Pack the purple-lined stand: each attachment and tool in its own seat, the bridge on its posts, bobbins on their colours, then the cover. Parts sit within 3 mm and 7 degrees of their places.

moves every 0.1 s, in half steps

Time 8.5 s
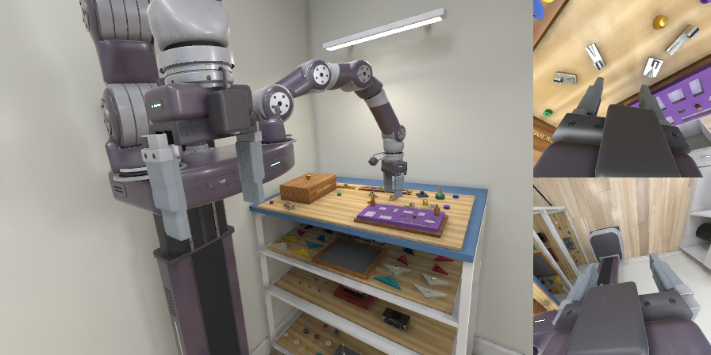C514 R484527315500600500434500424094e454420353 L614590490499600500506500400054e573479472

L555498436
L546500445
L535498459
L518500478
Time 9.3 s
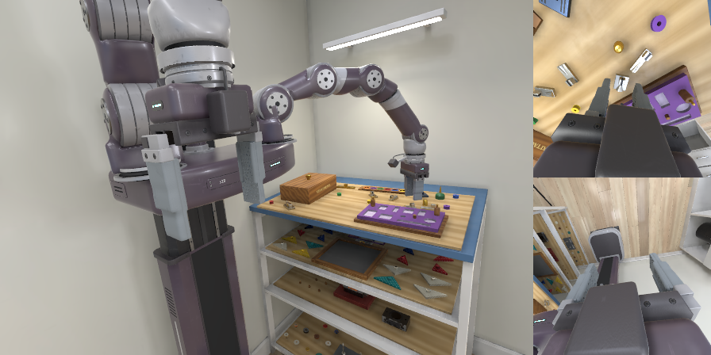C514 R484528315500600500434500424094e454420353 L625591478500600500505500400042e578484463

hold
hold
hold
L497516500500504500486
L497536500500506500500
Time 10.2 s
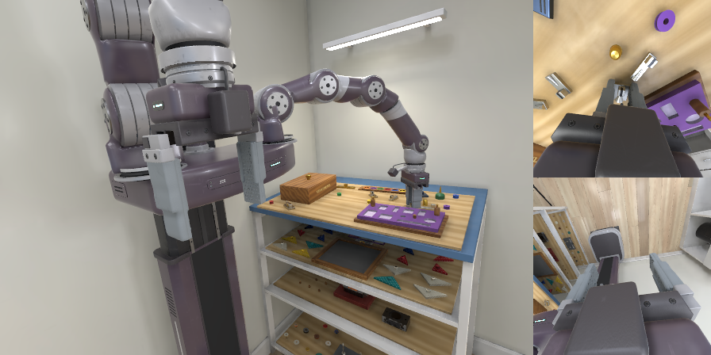C514 R484528315500600500434500424094e454420353 L625599478499600500502500400028e578492464

hold
L497498500499500499479
L497498500
hold
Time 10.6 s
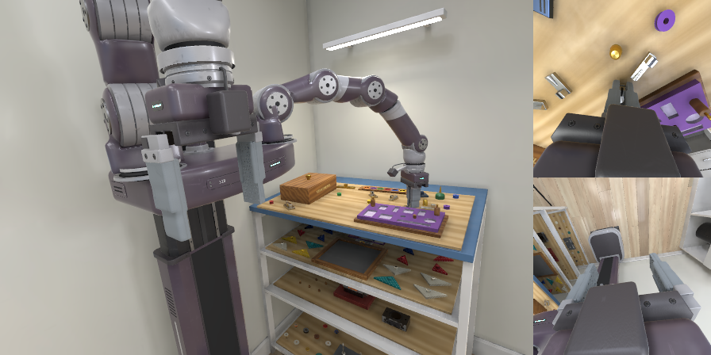C514 R484528315500600500434500424094e454420353 L625599478500600499502499400011e578492464

hold
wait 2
L494472495501486499504
L487448485500466500500
L473438467500440500500
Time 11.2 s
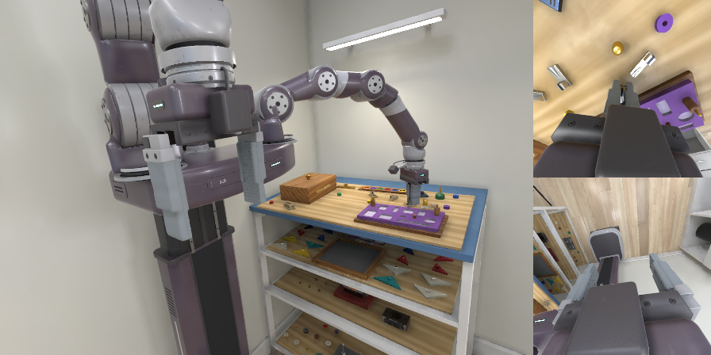C514 R484528315500600500434500424094e454420353 L625596477500600500509500400011e578486463

L459446450499420501500
L451464441499416501500
L453486442499422501500
L465510456500442503500
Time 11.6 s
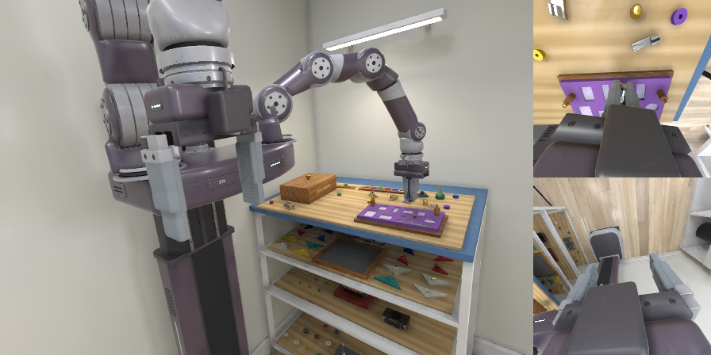C514 R484528315500600500434500424094e454420353 L616588465500600500564500424011e576473457

L478524474499464501500
L490520488500484500500
L496508496
L497500500
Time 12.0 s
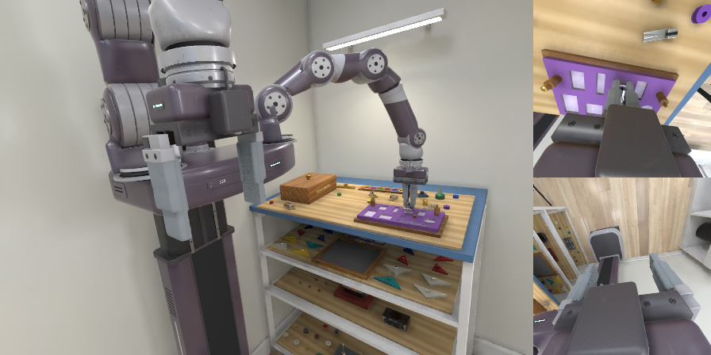C514 R484528315500600500434500424094e454420353 L613592462499600500576501435011e576475455

hold
hold
hold
L497500500
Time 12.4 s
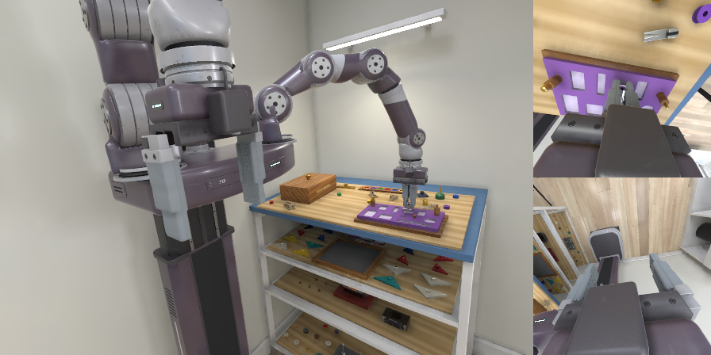C514 R484528315500600500434500424094e454420353 L613592462499600500576501435011e576475455

L497504500
L497504500
L499502501
L497504500
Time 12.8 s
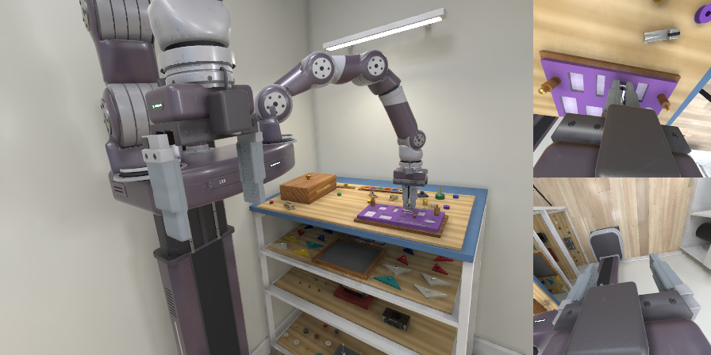C514 R484528315500600500434500424094e454420353 L613593462499600500576501435011e577476455

L497506500
hold
hold
hold
L497500500
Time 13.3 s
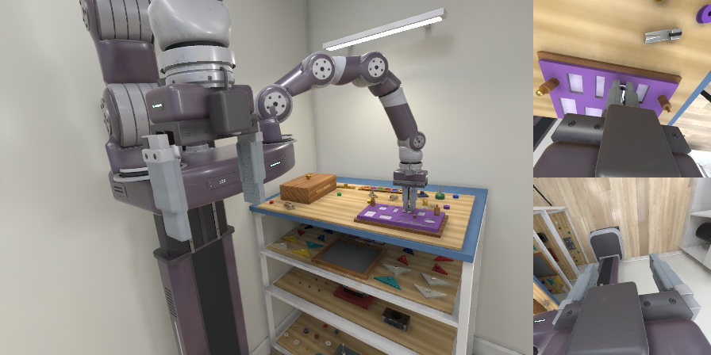C514 R484528315500600500434500424094e454420353 L613594462499600500576501435011e577477455

L497504500500498500510
L497502500500498500509
hold
hold
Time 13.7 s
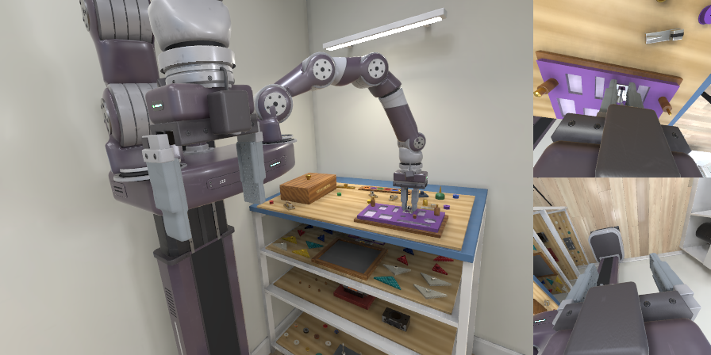C514 R484528315500600500434500424094e454420353 L613595462499600500577501436020e577478455

L497494500
L497476503
L495456514500494500500
L490454548500484500500
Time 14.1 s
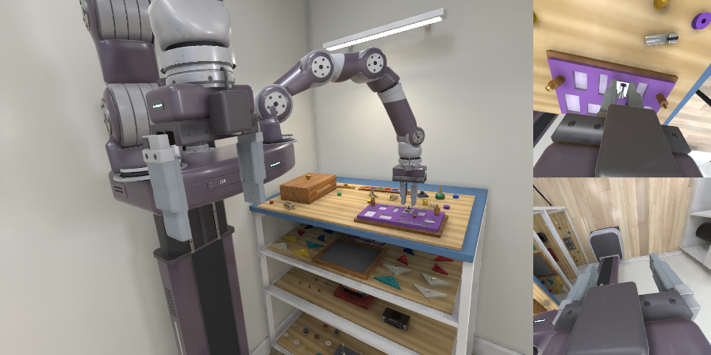C514 R484528315500600500434500424094e454420353 L613589464499600500578501438020e576474456

L486462585500472500530
L482478610500464500500
L483492618500458500500
L483498621500454500500
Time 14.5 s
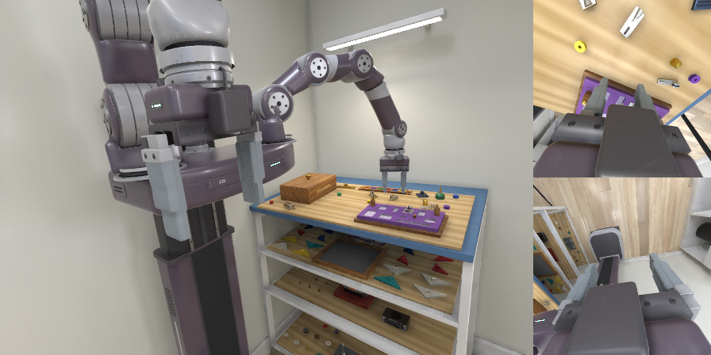C514 R484527315500600500434500424094e454420353 L610586487500600499592500461050e572472468

L483498621501452501500
L484498619503454500500
L483500618503456500500
L484502608501462499500
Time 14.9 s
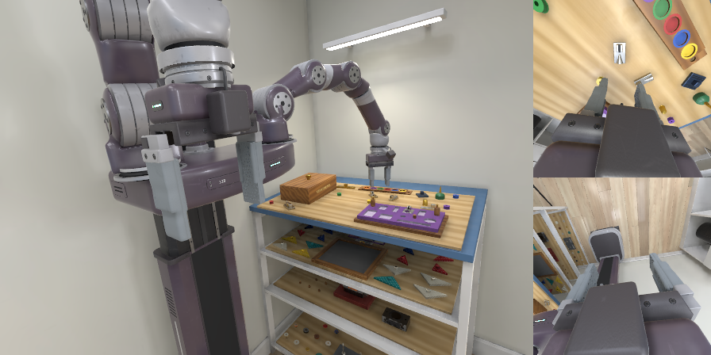C514 R484528315500600500434500424094e454420353 L607586512499600499600501493050e567477483

L486506591501470499500
L489518564501480501500
L494526536501490501500
L498520514501496499500
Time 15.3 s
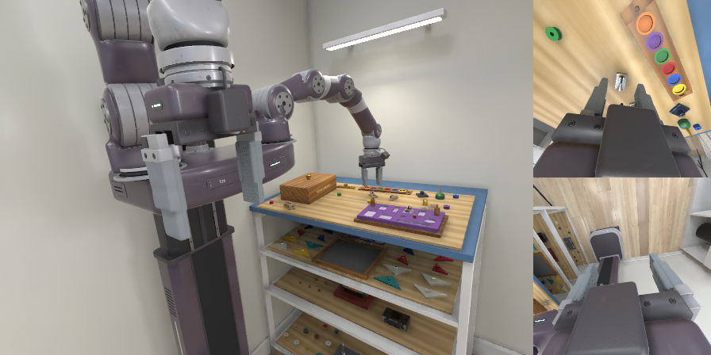C514 R484527315500600500434500424094e454420353 L605590524499600499600501505050e564486490

hold
hold
hold
hold
L499500499
